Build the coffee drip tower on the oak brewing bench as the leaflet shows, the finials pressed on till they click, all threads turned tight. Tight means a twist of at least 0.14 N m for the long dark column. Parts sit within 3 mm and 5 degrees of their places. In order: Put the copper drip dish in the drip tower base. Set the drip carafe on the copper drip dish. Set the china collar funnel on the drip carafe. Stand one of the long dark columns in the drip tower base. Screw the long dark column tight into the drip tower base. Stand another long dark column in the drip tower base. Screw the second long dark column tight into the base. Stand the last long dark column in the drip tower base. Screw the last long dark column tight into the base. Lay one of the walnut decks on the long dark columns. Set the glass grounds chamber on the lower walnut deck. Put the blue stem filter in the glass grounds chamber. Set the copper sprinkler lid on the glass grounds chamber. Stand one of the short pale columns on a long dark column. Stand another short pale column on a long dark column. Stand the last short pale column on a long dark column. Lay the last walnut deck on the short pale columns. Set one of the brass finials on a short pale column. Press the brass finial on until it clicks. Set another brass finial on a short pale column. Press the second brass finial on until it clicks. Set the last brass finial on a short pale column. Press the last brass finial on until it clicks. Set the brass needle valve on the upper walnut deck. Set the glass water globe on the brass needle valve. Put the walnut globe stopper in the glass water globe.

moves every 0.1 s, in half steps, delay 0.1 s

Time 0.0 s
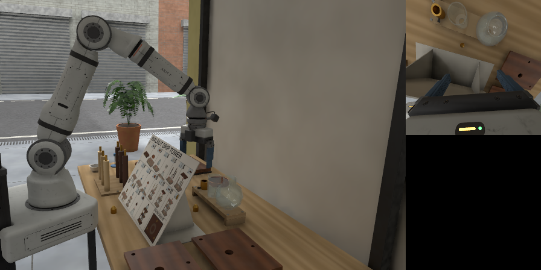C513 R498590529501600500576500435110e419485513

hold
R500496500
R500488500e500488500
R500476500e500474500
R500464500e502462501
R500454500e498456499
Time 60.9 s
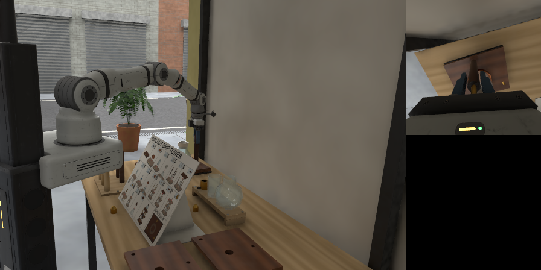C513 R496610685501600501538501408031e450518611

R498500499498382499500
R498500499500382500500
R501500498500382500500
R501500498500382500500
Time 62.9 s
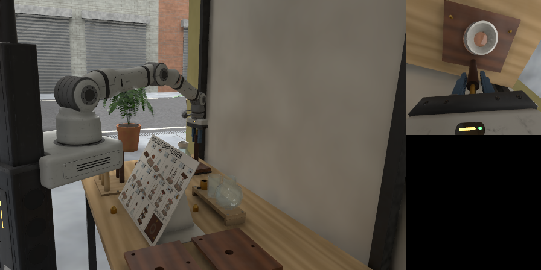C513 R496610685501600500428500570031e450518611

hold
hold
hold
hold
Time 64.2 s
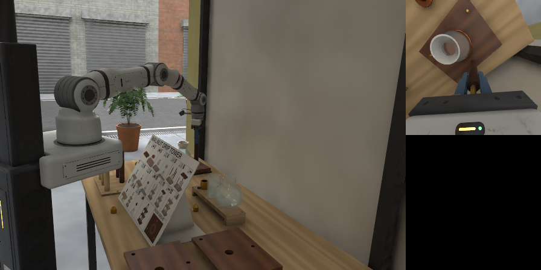C513 R496610685500600500526500597023e450518611

R499498502500620500500
R499498502500620500500
R499498502500620500500
R499498502500620500500
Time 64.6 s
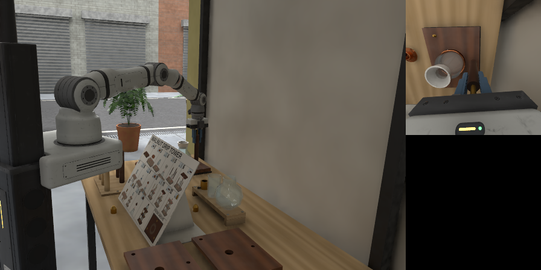C513 R496610685500600500593500536023e450518611

R499498502500618500500
R499498502500618500500
R499498502500620500500
R499498502500620500500
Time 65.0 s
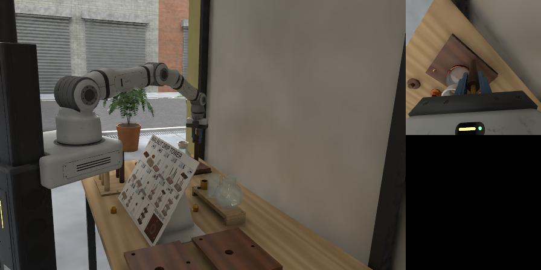C513 R496610685500600500589500455023e450518611

R499498502500620500500
R499498502500620500500
R499498502500620500500
R499498502500620500500
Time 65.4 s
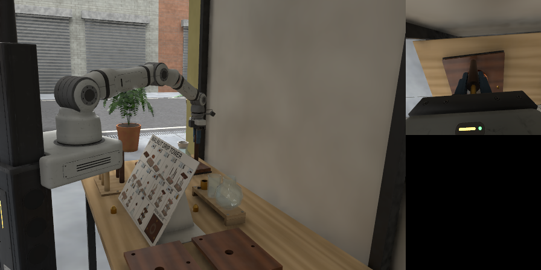C513 R496610685500600500536500407023e450518611

R499498502500620500500
R499498502500620500500
R499498502500620500500
R499498502500620500500
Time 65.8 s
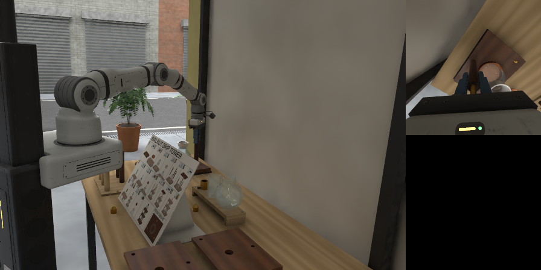C513 R496610685500600500455501411023e450518611

R499498502500620500500
R499498502500620500500
R499498502500620500500
R499498502500618500510
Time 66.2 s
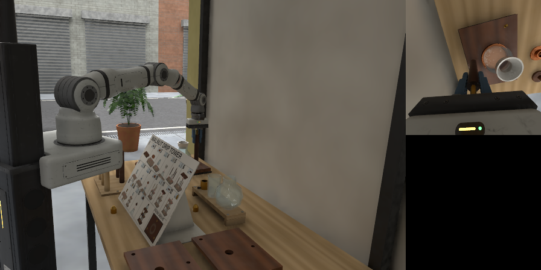C513 R496610685500600500401500484023e450518611

R499498502500590500508
R499498502500546500500
hold
hold
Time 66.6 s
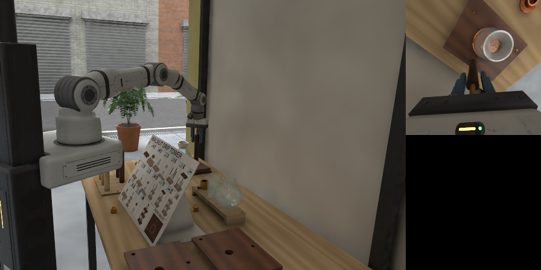C513 R496610686500600501406500534033e450518611

R501498498500470500500
R501498498500426500500
R500498500500394500500
R498500499500384500500
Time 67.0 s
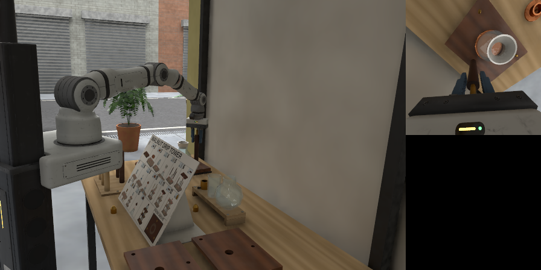C513 R496610685500600500401500512031e450518611

R498500499500382500500
R500500500500382500500
R500498500500382500500
R500500500500382500500
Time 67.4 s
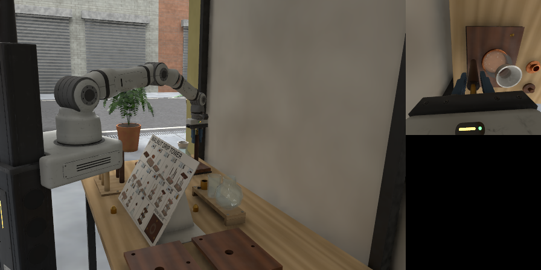C513 R496610685501600501424501435031e450518611

R500498500500382500500
R500500500500382500500
R500500500500382500500
R499500497500380500500
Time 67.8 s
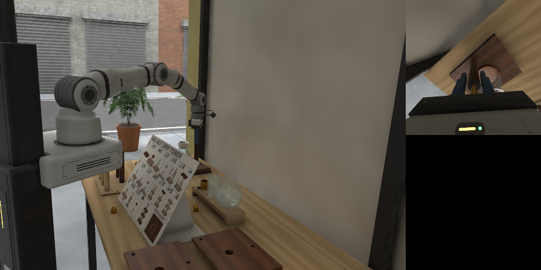C513 R496610686501600501507501400031e450518611

R499498497498380499500
R500498500498382499500
R499500502500382500500
R500500500499382502500
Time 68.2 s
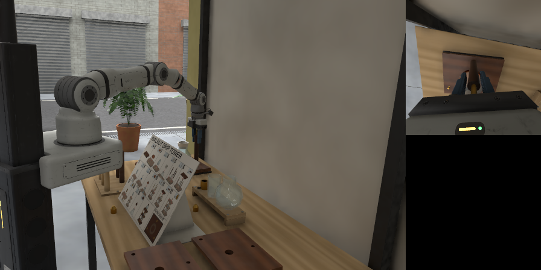C513 R496610686501600500579500439031e450518611

R501498498500382500500
R500498500500382500500
R498500499500382500500
R498500499500382500500
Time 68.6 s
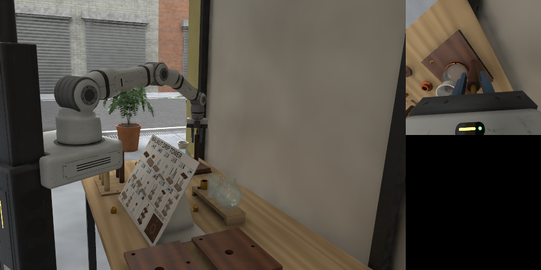C513 R496610686500600501598500518031e450518611

R500500500500382500500
R500498500500382500500
R500500500500382500500
R500500500500382500500
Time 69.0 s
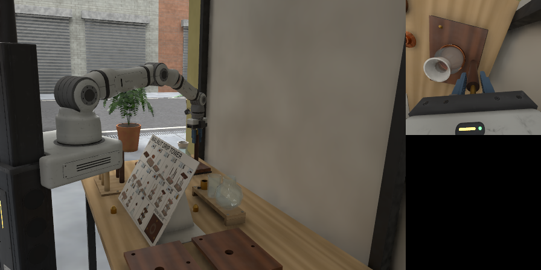C513 R496610685500600500552500585031e450518611

R500500500500382500500
R500498500500382500500
R500498500500382500500
R501500498500382500500
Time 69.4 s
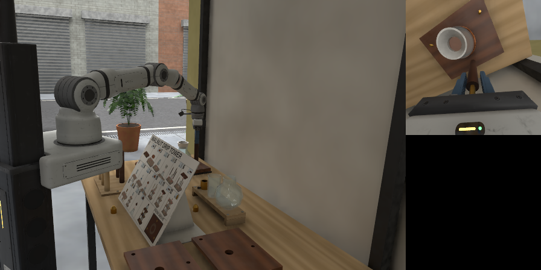C513 R496610686500600500482500598031e450518611

R501500498500410500500
R500500500500456500500
hold
R498500499
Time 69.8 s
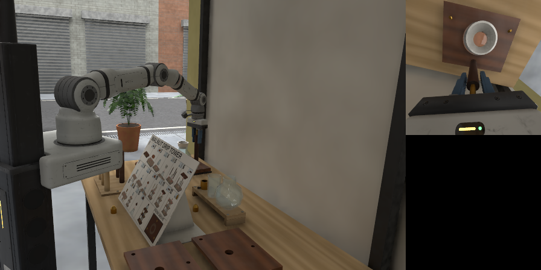C513 R496610686500600500428500570031e450519611

hold
R500498500500500500486
R500498500
hold
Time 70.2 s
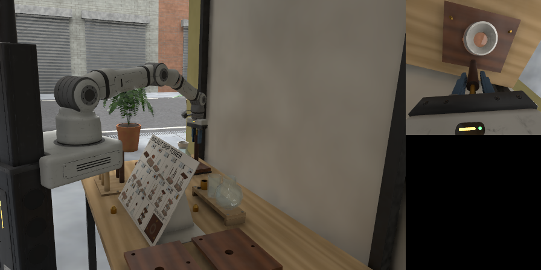C513 R496610685500600500428500570026e450518611

hold
hold
R497500501500530500500
R497500501500574500500
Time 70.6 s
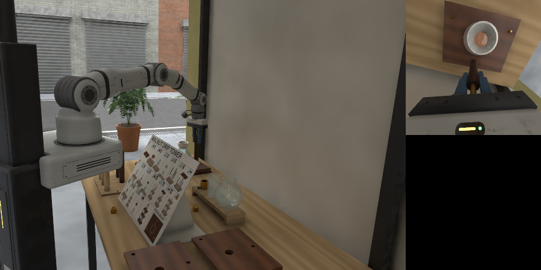C513 R496610685500600500429500571023e450518611

R497500501501606498500
R497500501501618498500
R497500501500620500500
R497500501500620500500
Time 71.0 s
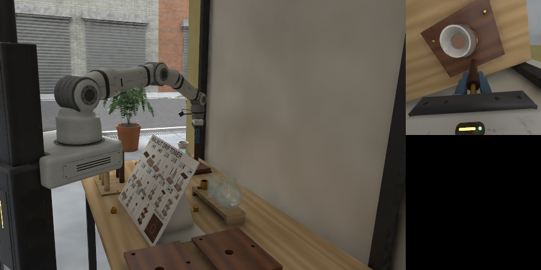C513 R496610685501600500494500600023e450518611

R497500501500620500500
R499500502500620500500
R499500502500620500500
R498500503500620500500
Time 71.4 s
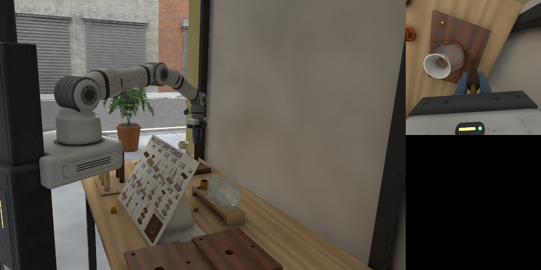C513 R496610685500600500570500571023e450518611

R498500503500620500500
R498500503501620498500
R498500503501620498500
R499500502500618500500
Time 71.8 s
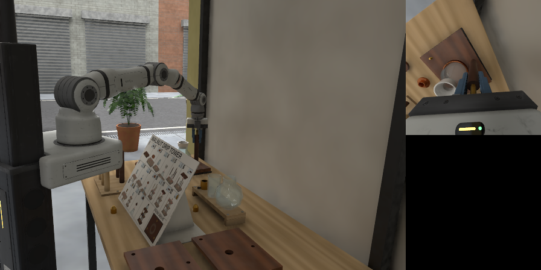C513 R496610685501600500600499495023e450518611

R499500502500618500500
R499500502500620500500
R501498503501620498500
R501498503501620498500
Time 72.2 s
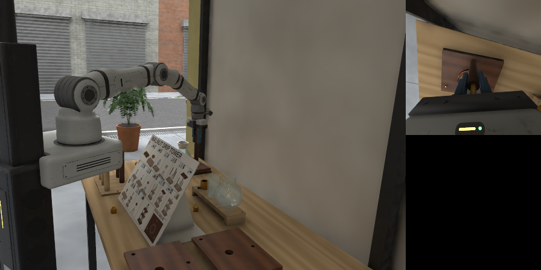C513 R496610685500600500563500423023e450518611

R501498503501620498500
R501498503500620500500
R501498503500620500500
R500498500501620498500
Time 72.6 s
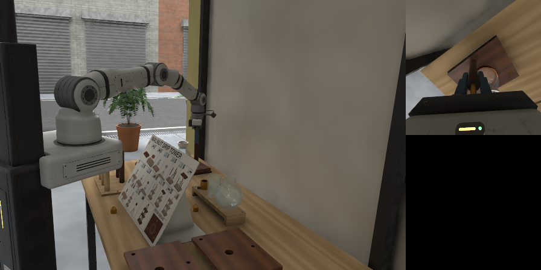C513 R496610685500600500485500401023e450518611

R500498500501620498500
R500498500500620500500
R500498500500618500500
R500498500500618500500
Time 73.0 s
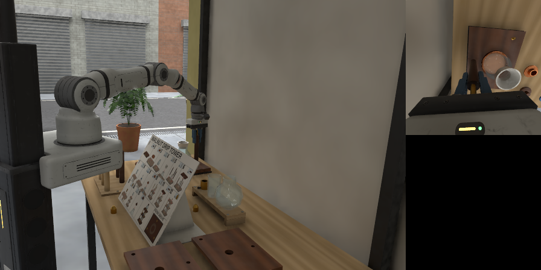C513 R496610685500600500416500446023e450518611

R500498500500618500500
R500498500500618500510
R500498500500590500508
R498498499500544500500
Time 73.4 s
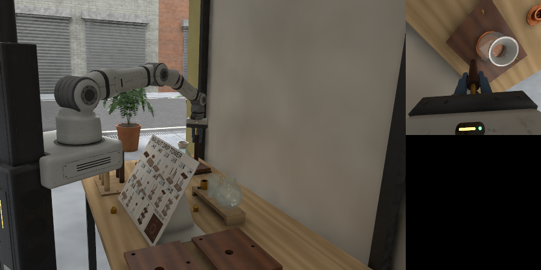C513 R496610685500600500403500525029e450518611

hold
R500500500
R500500500500470500500
R500500500500426500500
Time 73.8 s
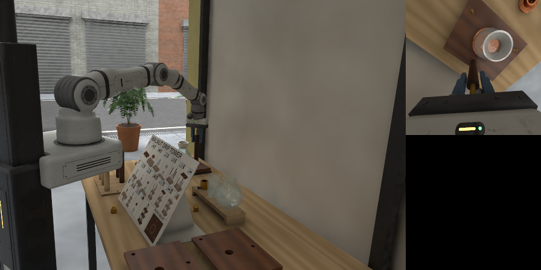C513 R496610685500600500404500528031e450518611

R500500500500396500500
R500498500500386500500
R500500500500384500500
R500498500500382500500
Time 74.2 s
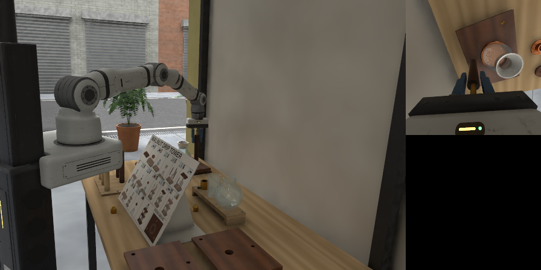C513 R496610686500600500412501453031e450518611

R498500499500382500500
R498498499500382500500
R500500500500384500500
R500498500500384500500
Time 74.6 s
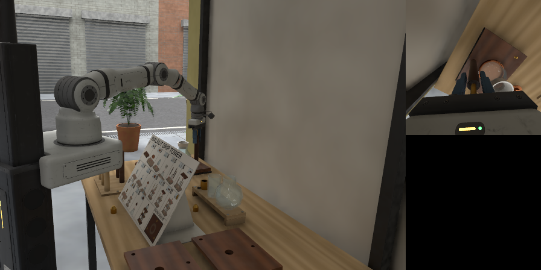C513 R496610686501600501475501403031e450518611

R501500498500384500500
R501498498500384500500
R501500498500412500500
R500500500500456500500
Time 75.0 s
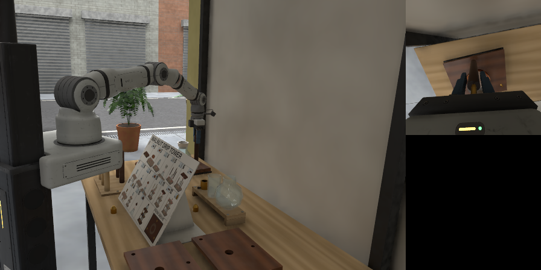C513 R496610685501600501544500410031e450518611

hold
hold
R498498499500500500482
hold
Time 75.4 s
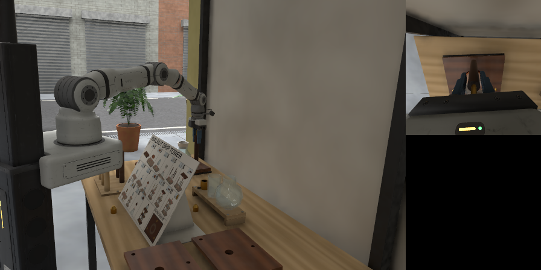C513 R496610685501600501553500415029e450518611

hold
hold
hold
R499500502500528500500
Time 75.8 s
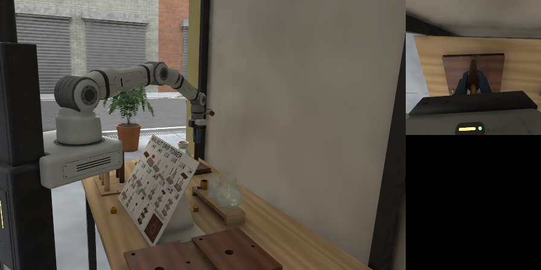C513 R496610685501600501553500415023e450517611

R499500502500568500500
R499500502500598500500
R499500502500608500500
R499500502500610500500
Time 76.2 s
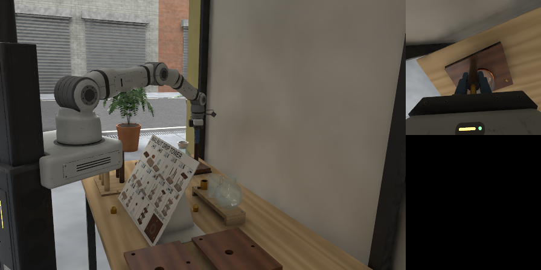C513 R496610685501600501507501400023e450518611

R499500502500610500500
R499500502500610500500
R499500502500610500500
R499498502500604500500
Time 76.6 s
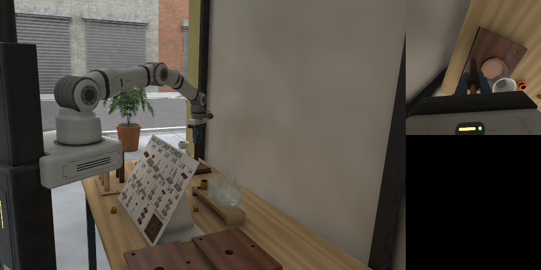C513 R496610685501600500429501430023e450518611

R499498502500592500500
R499498502500576500500
R499498502500564500500
R499498502500554500500
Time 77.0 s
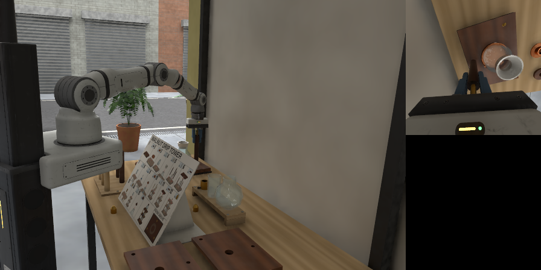C513 R496610685501600500402501479023e450518611

R499498502500544500500
R499498502500528500500
R499498502500514500500
hold
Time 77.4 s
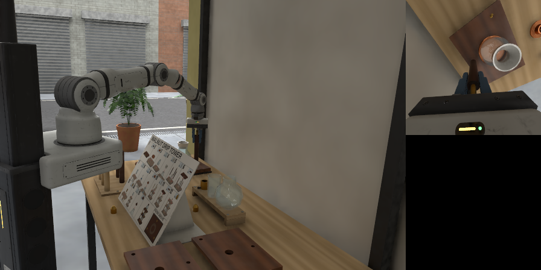C513 R496610685500600500400500499023e450518611

hold
R499498502500516500500
R499498502500532500500
R499498502500540500500
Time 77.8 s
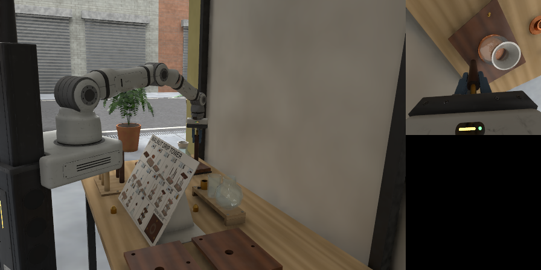C513 R496610685500600500400500510023e450518611

R499498502501538498500
R500498500501526498500
hold
R498498499500504500500
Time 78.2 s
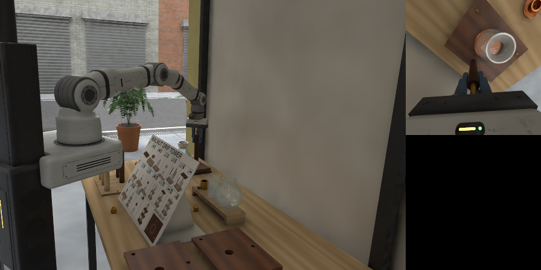C513 R496610685501600500404500527023e450518611

hold
hold
R498498499500500500517
hold
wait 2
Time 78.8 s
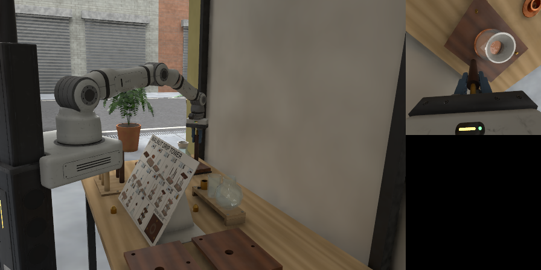C513 R496610685501600500404500528034e450518611

R500500500
hold
hold
hold
R500480500
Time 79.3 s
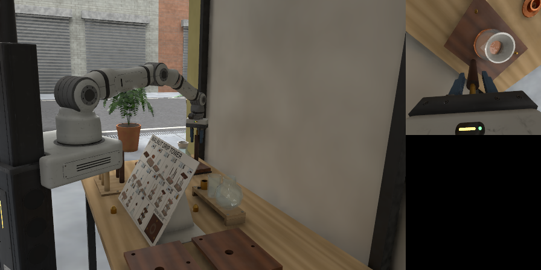C513 R496610685501600500404500528040e450518611

R500458500
R500424500
R499402497
R490390489500492500500
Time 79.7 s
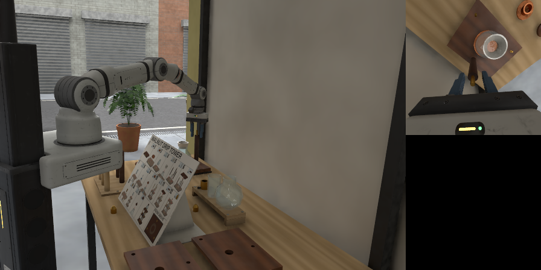C513 R496597685501600500404500528040e449509610

R476394478500480500500
R451418458500458500500
R429448440500438500500
R416478427497420501500
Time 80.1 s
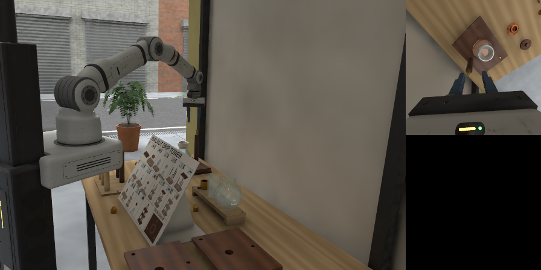C513 R487580678501600501400501501040e443485603

R414496426497408501506
R418506428499404502500
R419506429499404502500
R423504431499404502500
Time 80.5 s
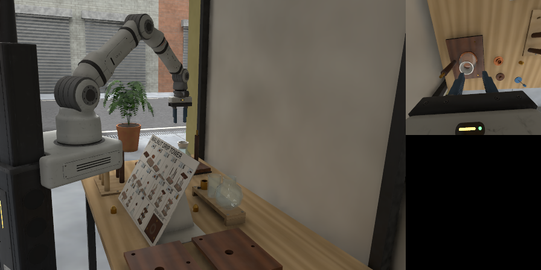C513 R470580663501600501421501439046e434468595

R425504435500402500500
R427504436500402500500
R427504436497404501500
R429504437497404501500
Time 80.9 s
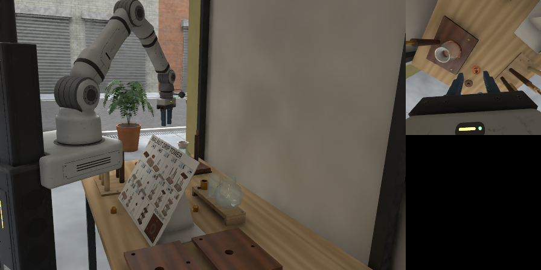C513 R455581649501600501478501403046e426458588

R429504437499402502500
R427504436499402502500
R425504435500404500500
R424506434500404500500
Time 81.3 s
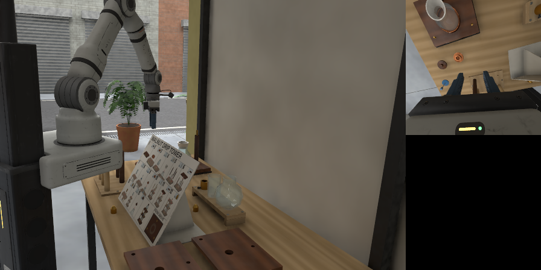C513 R442582638501600501537501407046e421453583

R421506430499404502500
R419504426497404501500
R417506425498408499500
R423520431500422500500
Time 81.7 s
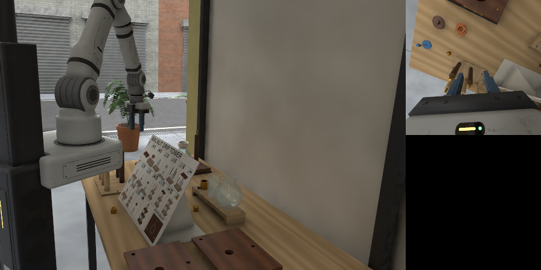C513 R423583622501600501591499459046e411445575

R434534443499440502500
R456538461499460502500
R473530476499476502500
R487516487
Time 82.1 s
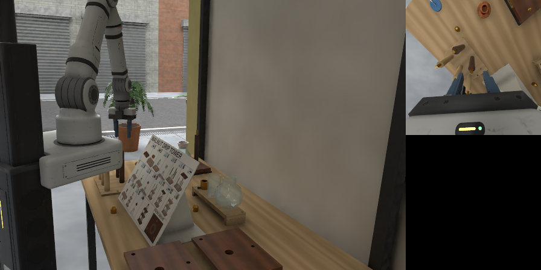C513 R413590613500600501600500490046e407446577

hold
R500500500500500500500
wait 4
R500514500
R500534500
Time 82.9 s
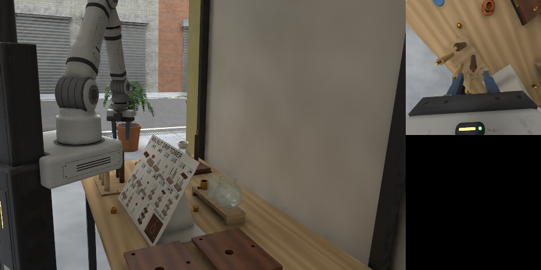C513 R412591612500600501600500491046e407447578

R500558500
R499572502
R500580500
R500580500
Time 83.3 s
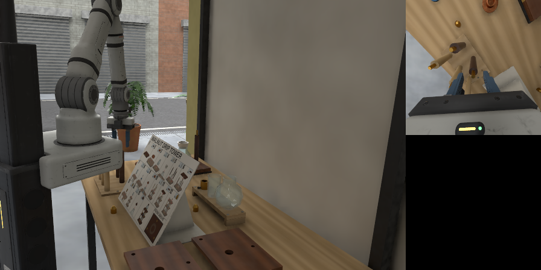C513 R412601612500600500600500491046e408453588

R500564500
R498546499
R498522499
hold
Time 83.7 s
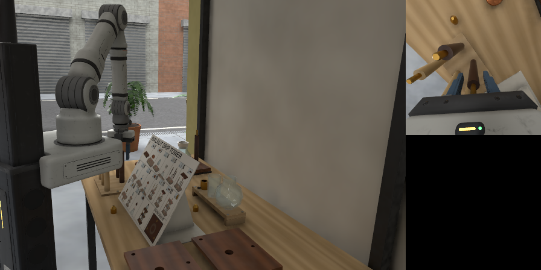C513 R412616612500600500600500491046e410465600

hold
R501500498500500500471
hold
R500500500
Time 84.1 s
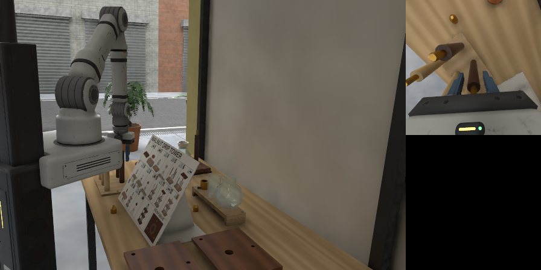C513 R412616612500600501600500491035e410465600

hold
hold
hold
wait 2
R500480500
